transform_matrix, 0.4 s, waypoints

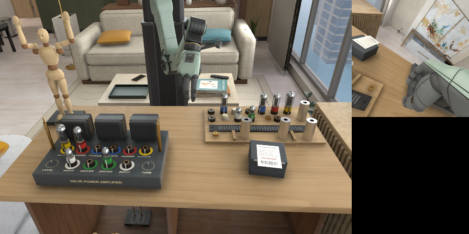R 541 167 197, 1 -4 -100, 98 -19 2, 36, tips 19 28 149, 31 83 150, 8 84 149, -13 48 80. Base. Camera 1511 185 703, -84 -7 -53, -6 100 -4
matrix: 0.195 0.981 0.010 0.541 0.980 -0.194 -0.043 0.167 -0.041 0.018 -0.999 0.197; gripper: 0.036; thumb: 0.019 0.028 0.149; index: 0.031 0.083 0.150; middle: 0.008 0.084 0.149; ring: -0.013 0.048 0.080
base: 0.000 0.000 0.000

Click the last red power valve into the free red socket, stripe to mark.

matrix: 0.166 0.986 0.019 0.483 0.986 -0.165 -0.016 0.310 -0.013 0.022 -1.000 0.190; gripper: 0.035; middle: 0.008 0.083 0.149; ring: -0.013 0.049 0.079
